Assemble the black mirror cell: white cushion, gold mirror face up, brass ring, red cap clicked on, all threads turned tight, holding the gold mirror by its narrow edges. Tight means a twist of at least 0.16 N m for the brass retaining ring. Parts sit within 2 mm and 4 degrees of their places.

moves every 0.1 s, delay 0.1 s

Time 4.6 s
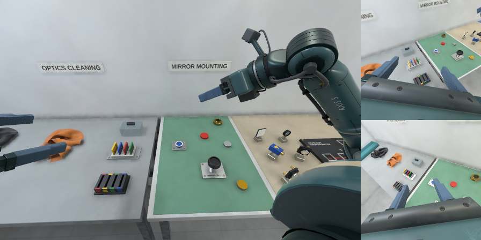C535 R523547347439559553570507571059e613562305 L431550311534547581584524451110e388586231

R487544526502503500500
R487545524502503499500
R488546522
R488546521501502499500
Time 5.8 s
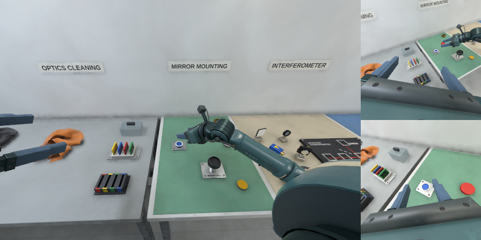C536 R503607371446557562576501565058e593594295 L426550308534547581584524451110e383586228

R492529510501501500500
R493524508
R495517506500501500500
R497511504
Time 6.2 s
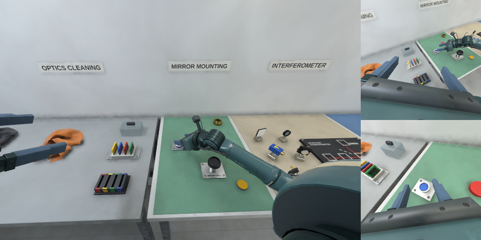C535 R504619378447557563577500564058e592600296 L431550311534547581584524451110e388586231

R499507502
R499503501
R500501501
hold
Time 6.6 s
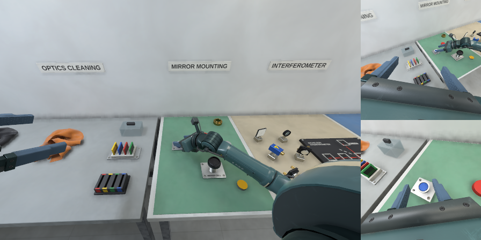C535 R503621379447557563577500564058e590601296 L431550311534547581584524451110e388586231

hold
hold
R497506504
R495511508
R496513508
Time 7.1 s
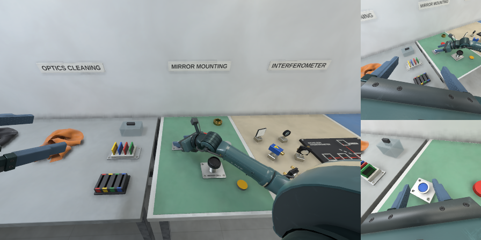C535 R503623380448557563577500564058e589601296 L431550311534547581584524451110e388586231

R498512504
R499508501
R500505500
hold
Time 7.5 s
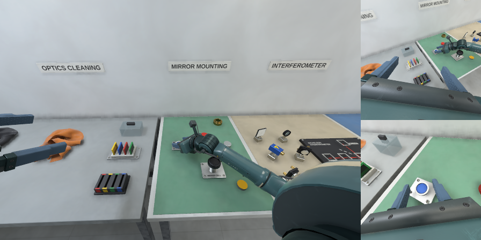C535 R502627382448557563577500564058e587603297 L431550311534547581584524451110e388586231

hold
hold
R500500500500500500476
hold
hold
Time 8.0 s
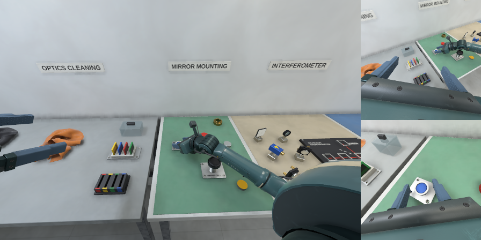C535 R502627382448557563577500564054e587603297 L431550311534547581584524451110e388586231

hold
hold
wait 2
R500499500500500500495
hold
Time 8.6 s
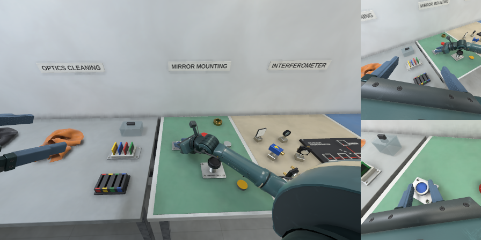C535 R502627382448557563577500564037e587603297 L431550311534547581584524451110e388586231

hold
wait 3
R500493500
R501485499
R506477494500499499500
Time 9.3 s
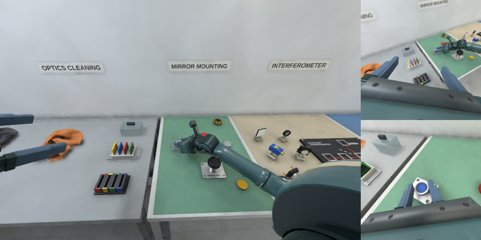C535 R502626382448557563577500564037e587602297 L431550311534547581584524451110e388586231

R513474486500498500500
R523475477500496500500e536479492
R531478469500495500500e547471486
R536482465500495500500e552463480
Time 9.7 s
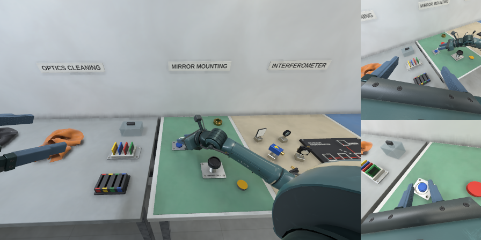C536 R503616373446557562575500566037e591597293 L427550308534547581584524451110e383586228

R536486463500495500500
R533489466500495500500
R528491470500495500500e533460475
R526492473500496500500e523476468
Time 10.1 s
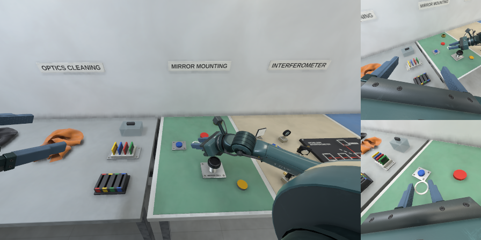C535 R522609361442557558570500571037e616579286 L431550311534547581584524451110e388586231

R527493474500497500500e516491458
R527496475500497500500e512494456
R524501479500498500500e508496460
R518506485500499500500e503501468
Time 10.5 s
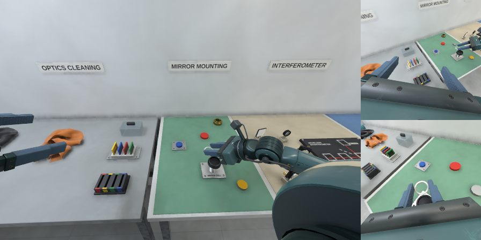C536 R529606346438557554566500575037e620573267 L427550308534547581584524451110e383586228

R510509492e498507480
R504509497e497508490
R501507500e498506496
R501504500
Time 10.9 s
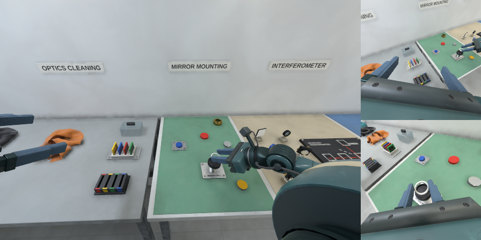C535 R538610345438557553565500576037e625574261 L431550311534547581584524451110e388586231

hold
hold
hold
R499504500
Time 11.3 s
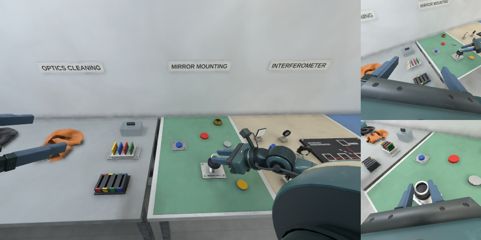C535 R538610345438557554565500576037e624575261 L431550311534547581584524451110e388586231

R498507499
R498507500
R499507500
R500505500
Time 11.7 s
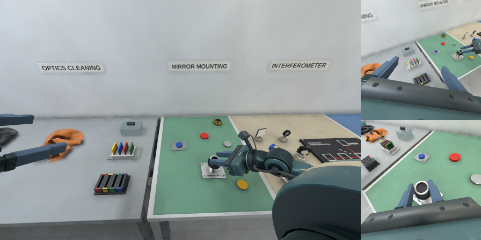C535 R537613345438557553565500576037e624576261 L431550311534547581584524451110e388586231

R500503499
hold
R500501500
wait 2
R500501500500500500510
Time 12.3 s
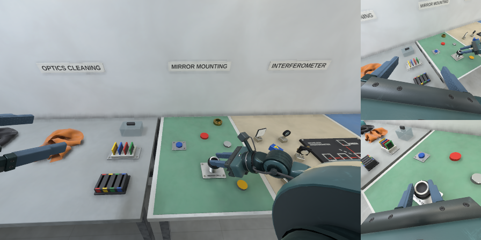C535 R537614345438557554565500576037e624577260 L431550311534547581584524451110e388586231

hold
hold
hold
hold
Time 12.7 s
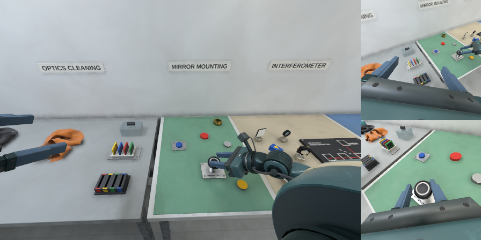C536 R533614341438557554565500576046e619577257 L426550308534547581584524451110e383587228

hold
R502493501500500500512
R505485498
R514484490500501499500e500499477
R524489481500503499500e493508455
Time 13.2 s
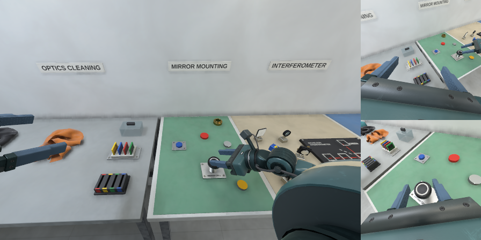C535 R538611344437557554565500576058e624575259 L431550311534547581584524451110e388586231

R534497474500505500500e483514436
R539504472500506500500e473515428
R540510471500507500500e463516431
R537513473500507499500e457517440
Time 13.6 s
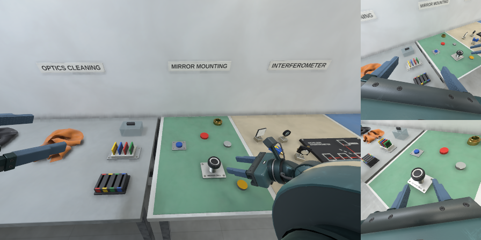C535 R551609334441557557570500572058e618580235 L431550311534547581584524451110e388586231

R532515477500506499500e456517454
R526517483500505500500e459517468
R515520491e466520484
R506521499500502500500e474521496
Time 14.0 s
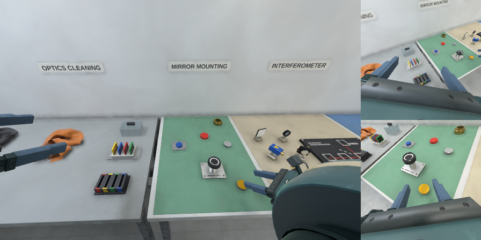C536 R562617320447557563576500565058e595587211 L427550308534547581584524451110e383587228

R500517503e486515502
R497511504e495508504
R497506503e499504504
R499503502
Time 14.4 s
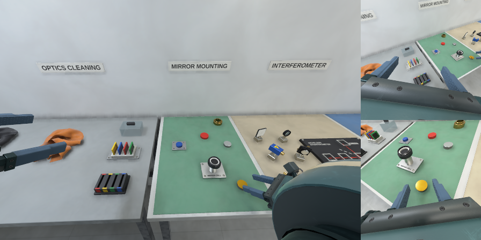C535 R566623324448557563577500564058e592593213 L431550311534547581584524451110e388586231

hold
hold
hold
R496504503
R493508506
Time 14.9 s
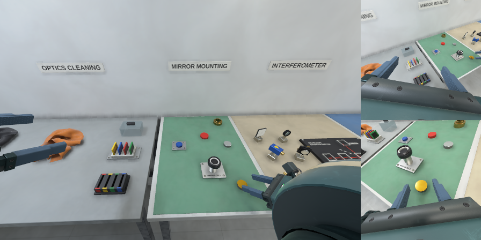C535 R566623325448557563577500564058e592594214 L431550311534547581584524451110e388586231

R492511508
R493512506
R496510504
R498508501
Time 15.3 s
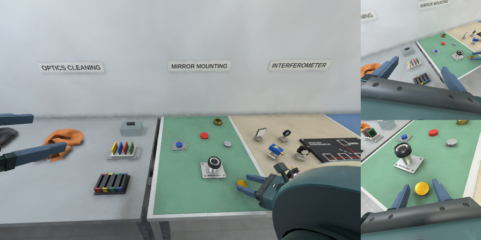C535 R563628328448557563577500564058e591597217 L431550311534547581584524451110e388586231

R499505500
R500503500
hold
hold
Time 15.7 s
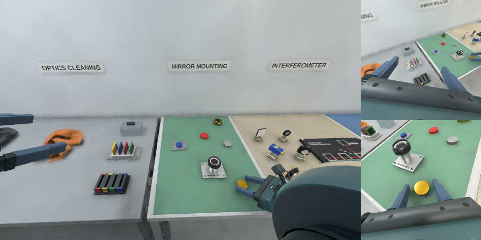C535 R562630328448557563577500564058e591597217 L431550311534547581584524451110e388586231

hold
R500500500499500500475
hold
hold
hold
